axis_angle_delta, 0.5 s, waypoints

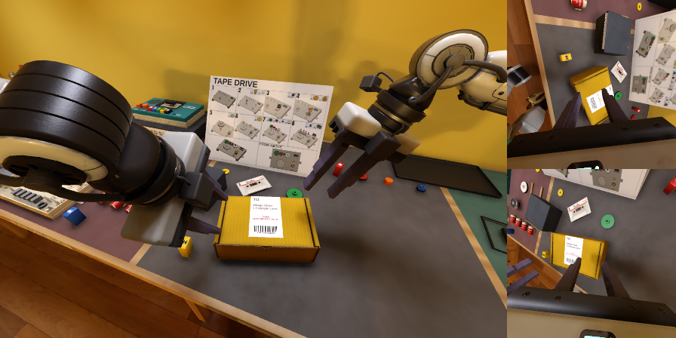R 408 -205 166, 9 37 -92, -19 -90 -38, 50. L 380 16 166, 36 -27 -89, 84 -33 43, 50. Base. Camera 153 -14 459, 75 -13 -65, -17 -99 0

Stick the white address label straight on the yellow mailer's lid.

right position: -2.0 -3.8 1.6; rotation: -0.70 -0.69 -0.16 4.5
left position: -0.6 3.8 1.6; rotation: -0.16 0.62 -0.77 5.8
base: 0.0 0.0 0.0
